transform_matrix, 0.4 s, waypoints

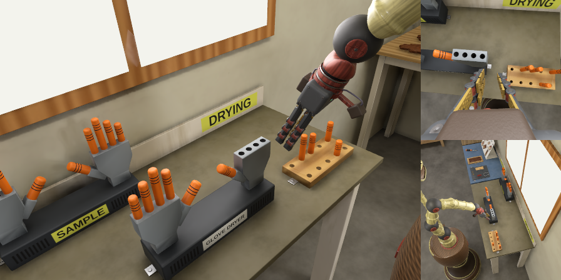R 490 95 215, 40 3 -92, 5 -100 -1, 32. Base. Camera 162 642 651, 62 -53 -57, -69 -72 -8
matrix: 0.916 0.053 0.397 0.490 0.045 -0.999 0.028 0.095 0.398 -0.008 -0.917 0.215; gripper: 0.032
base: 0.000 0.000 0.000

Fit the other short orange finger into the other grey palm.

matrix: 0.915 0.104 0.390 0.463 0.098 -0.995 0.035 -0.046 0.391 0.006 -0.920 0.159
